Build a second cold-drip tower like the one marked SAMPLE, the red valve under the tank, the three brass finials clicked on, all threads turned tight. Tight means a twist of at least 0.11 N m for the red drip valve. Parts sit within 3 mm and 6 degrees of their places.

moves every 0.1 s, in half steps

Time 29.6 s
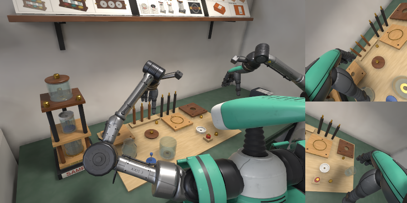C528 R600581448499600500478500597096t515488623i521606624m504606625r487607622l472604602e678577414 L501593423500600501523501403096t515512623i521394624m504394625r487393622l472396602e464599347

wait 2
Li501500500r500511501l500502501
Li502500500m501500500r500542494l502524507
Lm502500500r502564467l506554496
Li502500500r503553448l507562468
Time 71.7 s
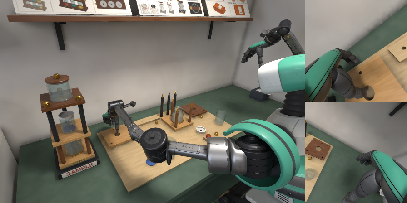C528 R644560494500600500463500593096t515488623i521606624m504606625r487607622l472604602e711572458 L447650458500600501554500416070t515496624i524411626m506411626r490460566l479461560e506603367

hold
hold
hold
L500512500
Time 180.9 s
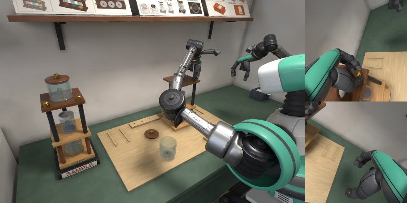C528 R624576482499600500462500592064t515507625i524586625m507587625r490540566l478539559e707572461 L563579482503600506469506405009t515465623i524441625m505441625r490457556l478458551e522576392

hold
L500504500t502479491i497510496m500509495
L500508500t501484494i498508497m500507497e496500494
L501508498t500495498i499503499m500502499
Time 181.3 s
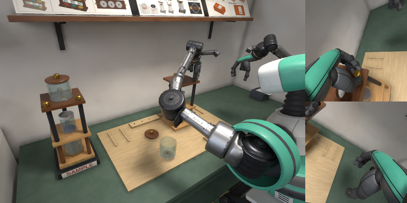C528 R625576482499600500462500592064t515507625i524586625m507587625r490540566l478539559e707572461 L563580482503600506469506405010t515465623i524440625m505441624r490457556l478458551e521576391

L501502498t500501500i501500500m500499500
Lt500501500i500499500m500499500
Lt500501500i500498500m500498500
Lt500502500i500498500m500498500
Lt500503500i500497500m500497500
hold
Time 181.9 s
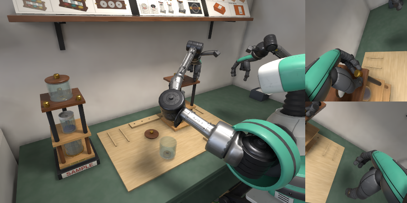C528 R625576482499600500462500592064t515507625i524586625m507587625r490540566l478539559e707572461 L563580482503600506469506405018t515469623i525436625m505437625r490457556l478458551e521576391

L500496500t500501500i500499500
L500478500
L498458493t500503500i500497500m500497500r500501502l500501501
L491456470t500510500i500491500m500491500r500502506l501503503
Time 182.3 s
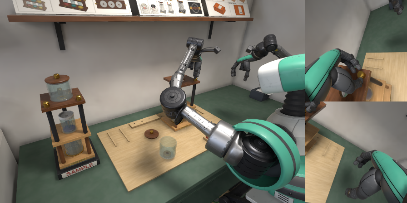C528 R625576482499600500462500592064t515507625i524586625m507587625r490540566l478539559e707572461 L563575481503600506469506405022t515471623i525434625m505435625r490458557l478458551e522574392

L480470440t500515501i499486501m501485501r500501504l501502506
L469486413t500519501i499483501m501482501r500503504l500501504
L461500398497500501500t500519501i499482500m501481500r500501505l500500502
L458516395t500519500i500482499m500482499l500500502e443520419
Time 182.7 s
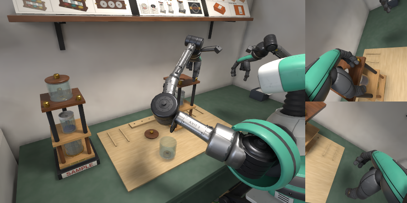C528 R624576482499600500462500592064t515507625i524586625m507587625r490540566l478539559e707572461 L557573464502600506469506405064t515492625i524414626m506413625r490461563l478460556e514575382

L459530399496500501500t500516500i500482499m500482499
L458548407t500514499i500486499m500486500r500500502
L457564415496500501500i500492500r500500501l500500502
L458578426
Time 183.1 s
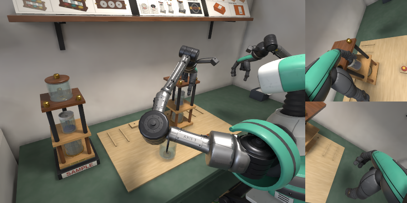C528 R625576482499600500462500592064t515507625i524586625m507587625r490540566l478539559e707573461 L548583446501600505469505405096t515509624i524396625m506397625r490460566l478460558e504582364

L457584434496502501500
L456588438494502500500
L456586438l501501501
L454582436497500501500
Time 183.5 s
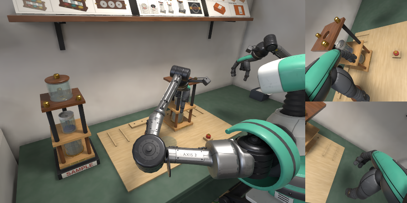C528 R625576482499600500462500592064t515507625i524586625m507587625r490540566l478539559e707573461 L540601434501600502468503405096t515509624i524397625m506397625r490460566l479461560e501591344

L451578434497500501500
L447576433
L446576435
L448578437
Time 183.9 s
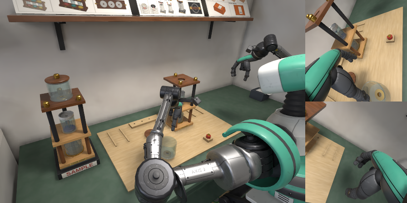C528 R625576482499600500462500592064t515507625i524586625m507587625r490540566l478539559e707573461 L529616420501600502468502405096t515509624i524397625m506397625r490460566l479461560e504592321

L454580444
L468576459
L481566476
L493540491
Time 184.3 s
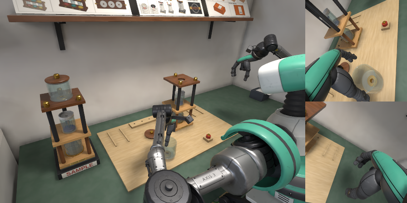C528 R625576482499600500462500592064t515507625i524586625m507587625r490540566l478539559e707573461 L523631413501600501468501405096t515509624i524397625m506397625r490460566l479461560e510587307

hold
L500500500499500502500
hold
hold
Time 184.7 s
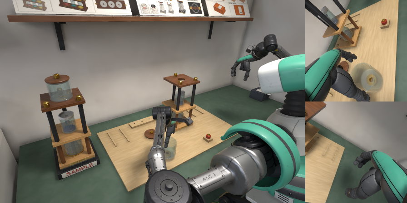C528 R625576482499600500462500592064t515507625i524586625m507587625r490540566l478539559e707572461 L523631413500600501468501405096t515509624i524397625m506397625r490460566l479461560e510587307

L497514501
L495530502
L495542502
L497538501
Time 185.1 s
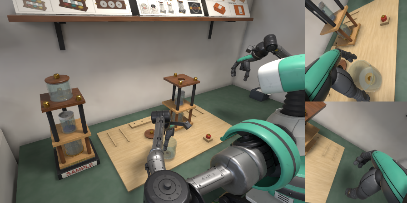C528 R625576482499600500462500592064t515507625i524586625m507587625r490540566l478539559e707572461 L522637414500600501468501405096t515509624i524397625m506397625r490460566l479461560e510588307

L502524501
hold
hold
Lt500495501i500502500m500503500
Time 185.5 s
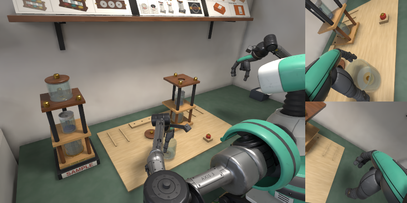C528 R625576482499600500462500592064t515507625i524586625m507587625r490540566l478539559e707572461 L523639414500600501468501405096t515509624i524397625m506397625r490460566l479461560e510588307

Lt500489501i500507500m500508500
Lt500486500i500511500m500512500
Lt500489500i500511500m500512500
L500500500t500500501i500499500m500501500
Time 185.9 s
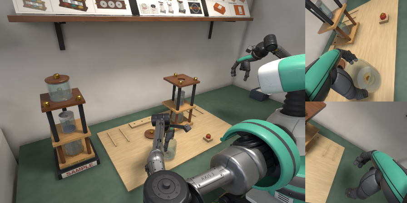C528 R625576482499600500462500592064t515507625i524586625m507587625r490540566l478539559e707572461 L523639414500600501468501405079t515500624i524406625m506406625r490460566l479461560e510588307

Lt500486501i499504501m500505500r500499498l500499498
Lt501470500i499510502m500511500r500500497l500500497
Lt502462497i499516501m500515499l501500497
L501496503t502465497i499517501m500516499r500500497l501500497
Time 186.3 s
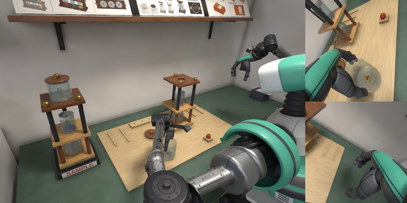C528 R625576482499600500462500592064t515507625i524586625m507587625r490540566l478539559e707572461 L523639413500600501468501405076t515497625i524406626m506406625r490460563l479461557e510588307

L511482512500498500500t502464496i499519500m500518498r500500497
L522466527l500500498
L543460548500496500500r500500497l500500498
L557460568500494500500l500500498e468536582
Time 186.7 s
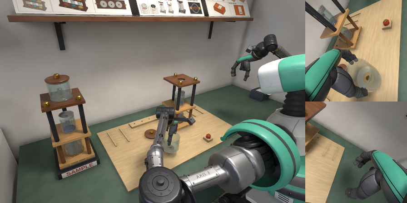C528 R625576482499600500462500592064t515507625i524586625m507587625r490540566l478539559e707572461 L527635418500600501470501405076t515497625i524406626m506406625r491460560l479461555e507591313

L569466577500492500500
L573470576501488503500r500499498l500499498
L582476569502482501500
L589476562502478501500
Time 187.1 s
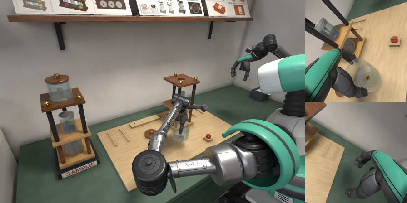C528 R624576482500600500462500592064t515507625i524586625m507587625r490540566l478539559e707573461 L543629435500600501480501402076t515497625i524406626m506406625r491459558l479460552e502598334

L595478550500474500500r499499499l500499499
L601482539500470500500e510506618
L604484530502470501500
L605484526502474501500t503465496r500499499l500499499
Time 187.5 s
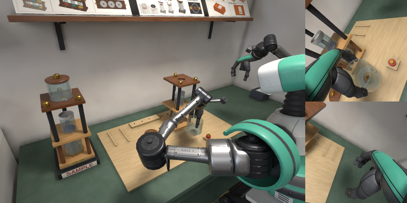C528 R625576482500600500462500592064t515507625i524586625m507587625r490540566l478539559e707572461 L563625443500600501499501400076t515497625i524406626m506406625r490459557l478459551e503601357

L607488520500478500500
L604492517501482498500
L585506510500486500500
L559516508502490501500
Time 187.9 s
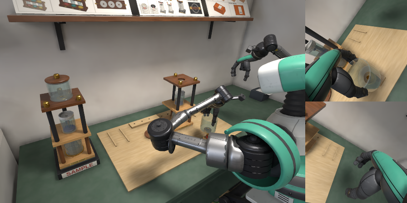C528 R625576482500600500462500592064t515507625i524586625m507587625r490540566l478539559e707572461 L582625446500600500511500401076t516497625i524406626m506406625r490458556l478458551e512601379

L528516503
L511506499
L501500498e498494499
hold
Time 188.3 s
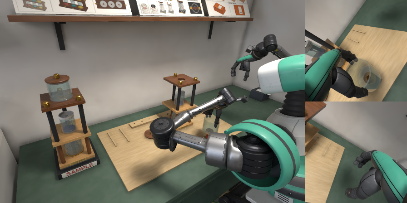C528 R624576482500600500462500592064t515507625i524586625m507587625r490540566l478539559e707573461 L584627447500600501512501401076t516497625i524406626m506406625r490458556l478458551e514601383

hold
hold
L501502498
L501506498501500503500
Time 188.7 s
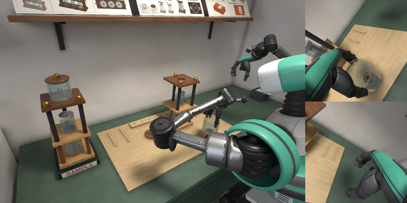C528 R625576482499600500462500592064t515507625i524586625m507587625r490540566l478539559e707573461 L584628446500600501512501401076t516497625i524406626m506406625r490458556l478458551e514601382

L501510498
L501512498
L501514498
L500512500
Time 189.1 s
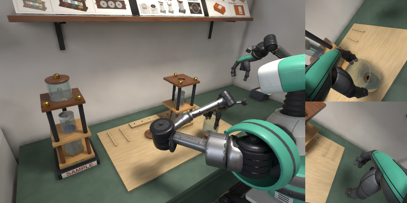C528 R625576482499600500462500592064t515507625i524586625m507587625r490540566l478539559e707573461 L584630446499600502512502401076t516497625i524406626m506406625r490458556l478458551e514602382

L500506500t501465496r500499500
hold
hold
L498506499498550499500
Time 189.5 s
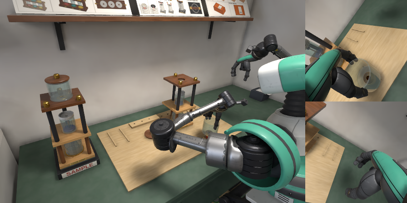C528 R625576482499600500462500592064t515507625i524586625m507587625r490540566l478539559e707573461 L584630446499600502511502401076t515497625i524406626m506406625r490457556l478458551e514602382

L498506499498598499500
L494506498501624498500e464500433
L496504499501622498500
L497504501501620498500
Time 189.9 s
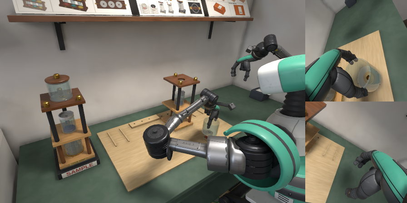C528 R624576482499600500462500592064t515507625i524586625m507587625r490540566l478539559e707573461 L584630446499600502435501424076t515497625i524406626m506406625r490457556l478458551e508603372

L499504502499618497500
L499504502499622497500
L499504502498626499500e544508570
L499498502501600498500
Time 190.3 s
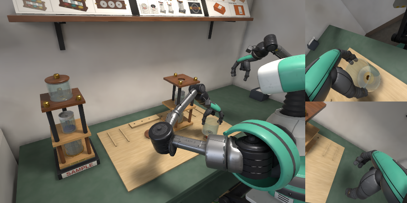C528 R625576482499600500462499592064t515507625i524586625m507587625r490540566l478539559e707573461 L584631447501600501400501496076t515497625i524406626m506406625r490457556l478458551e513605380

L499490502501552498500
L500488500500484500500
L501490498499424502500
L499494496500388500500e455482429
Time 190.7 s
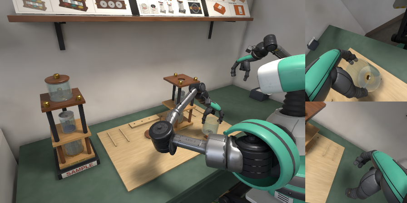C528 R625576482499600500462500592064t515507625i524586625m507587625r490540566l478539559e707573461 L584630447500600501403501476076t515497625i524406626m506406625r490457556l478458551e513605381

L502496494501378498500
L501496496503380499500
L503498497500386500500e494506487
L504498499500386500500e512520519
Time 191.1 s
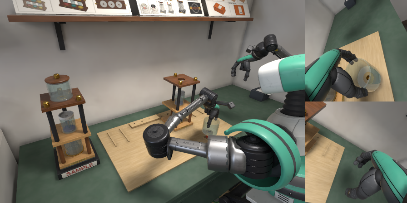C528 R625576482499600500462500592064t515507625i524586625m507587625r490540566l478539559e707572461 L584629446500600502442501419076t515497625i524406626m506406625r490457556l478458551e508602371

L504498499500380500500
L502496501502384501500
L502504501503424503500
L502510501501478503500
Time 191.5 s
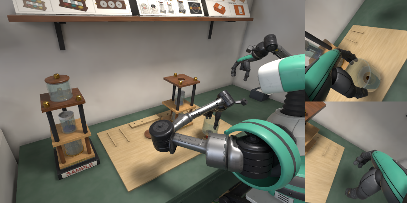C528 R625576482499600500462500592064t515507625i524586625m507587625r490540566l478539559e707572461 L584630446500600502511502401076t515497625i524406626m506406625r490457556l478458551e513603381

L500510500499548502500
L497506497497598501500
L494506498500622500500
L496504499500622500500
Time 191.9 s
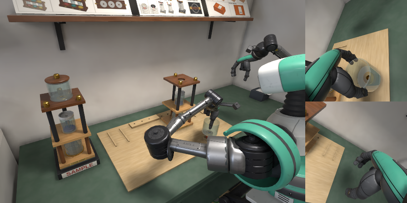C528 R624576482499600500462500592064t515507625i524586625m507587625r490540566l478539559e707572461 L584631446500600502450502413076t515497625i524406626m506406625r490457556l478458551e509604373

L497504501501620498500
L499504502498620499500
L499504504498622499500
L499504504499626497500
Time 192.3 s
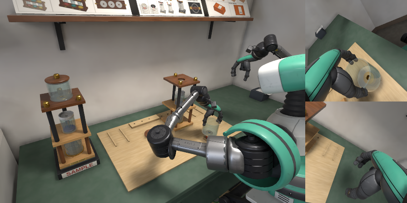C528 R625576482499600500462499592064t515507625i524586625m507587625r490540566l478539559e707572461 L584631447500600502403501477076t515497625i524406626m506406625r490457556l478458551e512607377

L499498502501596498500
L500490500501548498500
L501488498500478500500e487488487
L501490498500418500500e461486448
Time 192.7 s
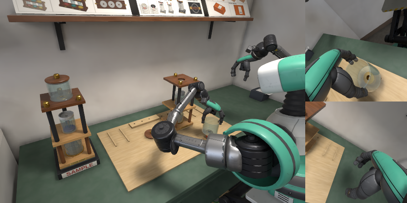C528 R625576482499600500462500592064t515507625i524586625m507587625r490540566l478539559e707573461 L584630447501600501400501494076t515497625i524406626m506406625r490457556l478458551e516607384

L499496496500386500500
L501496496500378500500
L503496497500380500500e478490461
L505496498502382501500e503524492
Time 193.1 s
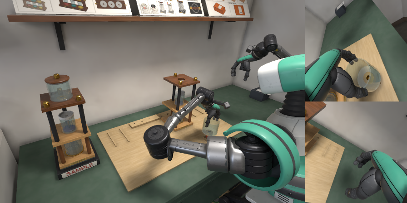C528 R625576482499600500462500592064t515507625i524586625m507587625r490540566l478539559e707573461 L584630447500600501436501423076t515497625i524406626m506406625r490457556l478458551e509604373

L503498497502380501500
L503496499502376501500e532518553
L502498501502390501500
L504506501502432501500
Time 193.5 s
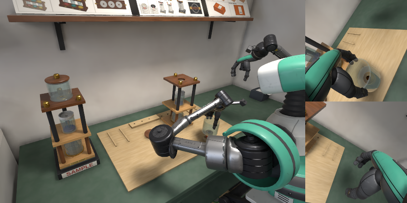C528 R625576482500600500462500592064t515507625i524586625m507587625r490540566l478539559e707573461 L584630446500600502508502400076t515497625i524406626m506406625r490457556l478458551e514608380

L502510501502492501500
L498508499499560502500
L497506497499606502500
L496506499500624500500
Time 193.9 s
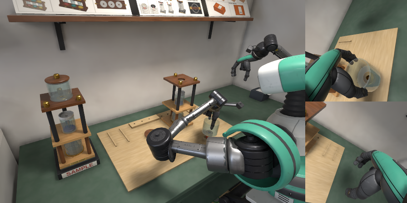C528 R625576482499600500462499592064t515507625i524586625m507587625r490540566l478539559e707573461 L584631446499600502465502406076t515497625i524406626m506406625r490457556l478458551e512609376

L498504499499626497500
L497504501498626499500
L497504501498626499500
L497504501501628498500
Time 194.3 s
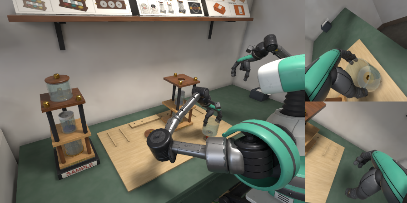C528 R625576482499600500462500592064t515507625i524586625m507587625r490540566l478539559e707573461 L584631447500600502407501464076t515497625i524406626m506406625r490457556l478458551e512610376

L499502502499620497500
L499494502498578499500
L500488500500522500500e509488518
L501488498500452500500e475490468
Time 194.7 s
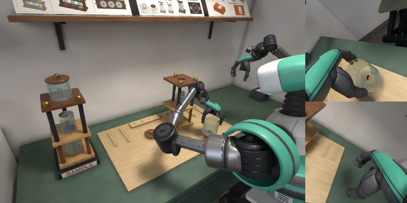C528 R625576482499600500462500592064t515507625i524586625m507587625r490540566l478539559e707573461 L584630447501600501400501507076t515497625i524406626m506406625r490457556l478458551e518610385

L499492496500402500500
L500496494500378500500
L502498494500374500500
L503498497500376500500e488504475
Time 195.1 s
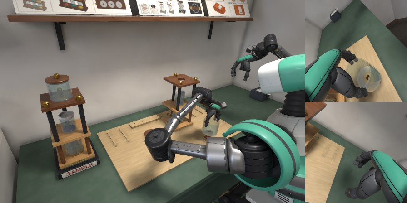C528 R624576482499600500462500592064t515507625i524586625m507587625r490540566l478539559e707572461 L584630446500600501422501438076t515497625i524406626m506406625r490457556l478458551e510608373

L504498499502376501500
L504498499502374501500
L503496499502376501500
L502502501502414501500
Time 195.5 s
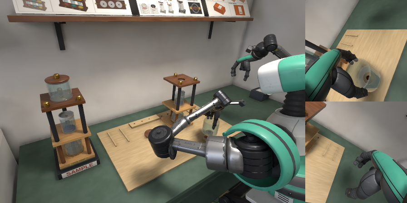C528 R625576482499600500462500592064t515507625i524586625m507587625r490540566l478539559e707573461 L584630446500600501504501400076t515497625i524406626m506406625r490457556l478458551e513608378

L502510501502466501500t503465496i497518500
L500510500499536502500
L499506497499590502500
L496506499500620500500
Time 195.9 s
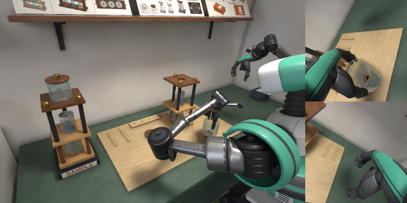C528 R625576482499600500462500592064t515507625i524586625m507587625r490540566l478539559e707573461 L584631446499600502473502404076t516497625i523406625m506406625r490457556l478458551e512609377

L496504499500626500500
L497504501498626499500
L499504502498626499500
L499504504499626497500t500465496i499519501m501518499
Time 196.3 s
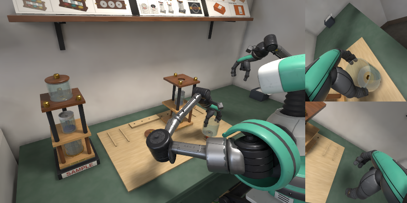C528 R625576482499600500462500592064t515507625i524586625m507587625r490540566l478539559e707573461 L584631447500600502410501457076t517497625i523406625m506406625r490457556l478458551e511610375

L499504502499628497500
L499504502499596497500
L500502500501550498500
L500502500500514500500
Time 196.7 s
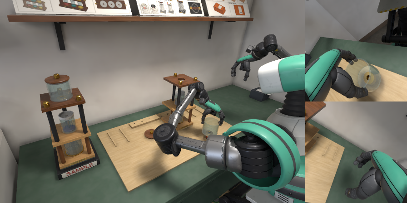C528 R625576482499600500462500592064t515507625i524586625m507587625r490540566l478539559e707573461 L584631447502600502400502509076t516497625i523406626m506406625r490457556l478458551e518610385

hold
hold
L500496500
L501490498500492500500
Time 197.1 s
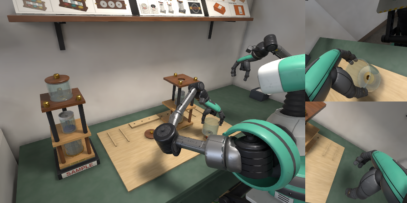C528 R625576482499600500462500592064t515507625i524586625m507587625r490540566l478539559e707573461 L584631447501600501400501509076t516497625i523406626m506406625r490457556l478458551e518610385

L501490498500450500500t499465496
L499494497500404500500
L499496496500380500500
L501496496500376500500
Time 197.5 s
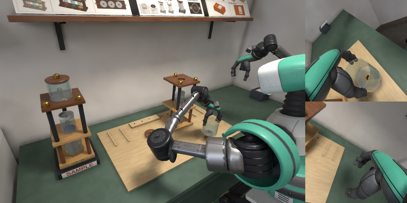C528 R625576482499600500462500592064t515507625i524586625m507587625r490540566l478539559e707573461 L584630447500600501409501458076t514497625i523406626m506406626r490457556l478458551e512610376

L503496497500376500500
L503498499502376501500t503466496
L503496499502374501500
L503496499502374501500e529482563
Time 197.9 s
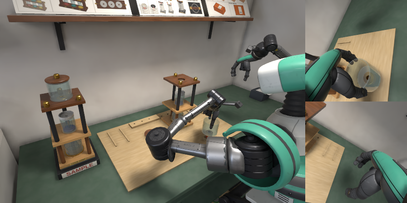C528 R625576482500600500462500592064t515507625i524586625m507587625r490540566l478539559e707573461 L584630446500600501483501402076t514497625i523406626m506406626r490457556l478458551e511608375

L502502501502408501500
L502510501501460503500
L500512500499530502500
L499506497499588502500
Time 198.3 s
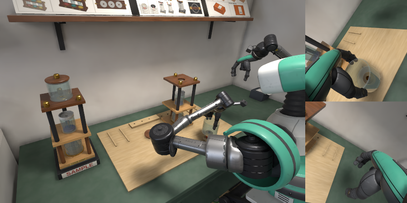C528 R625576482499600500462500592064t515507625i524586625m507587625r490540566l478539559e707573461 L584631447499600502496502400076t514497625i523406626m506406626r490457556l478458551e513607380

L496506499498618499500
L498506499498622499500
L498506499498622499500
L498506499500622500500
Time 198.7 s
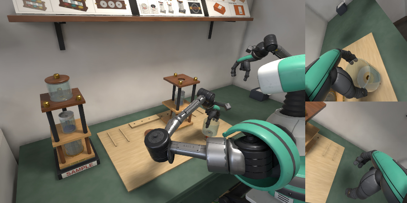C528 R625576482499600500462500592064t515507625i524586625m507587625r490540566l478539559e707573461 L584631447500600502424501436076t514497625i523406626m506406626r490457556l478458551e510608373

L497506501499626497500
L497506501498630499500
L500500500498606499500
L500492500498558499500
